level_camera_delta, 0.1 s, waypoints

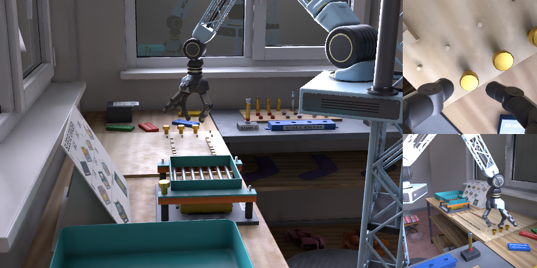R -25 543 2148, 0 100 0, -85 0 52, 40, tips 0 -32 175, 30 125 157, 0 31 178, -30 125 157. Base. Camera 627, 0 28 96, 100 0 0

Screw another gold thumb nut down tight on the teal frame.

R503530506501501500501t500500500i500501500m500501499r500500500 B500500500
